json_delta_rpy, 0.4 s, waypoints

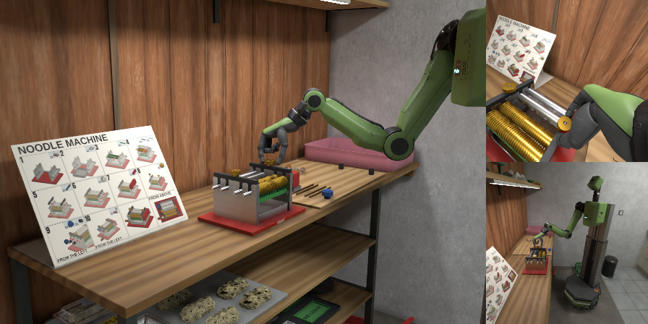R 610 -155 159, 13 29 -95, 91 -43 0, 22, tips 15 21 124, 15 73 126, 6 43 74, -10 40 66. Base. Camera 633 1263 469, 4 -97 -22, -100 -4 0

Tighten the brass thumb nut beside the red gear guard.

{"arm": {"position": {"x": 0.5, "y": 0.3, "z": -0.9}, "grip": 0.12, "thumb": {"thumb_x": 0.1, "thumb_y": 7.0, "thumb_z": 0.0}, "index": {"index_x": 0.1, "index_y": -9.8, "index_z": 0.1}, "middle": {"middle_x": -0.1, "middle_y": 0.1, "middle_z": 0.2}}}
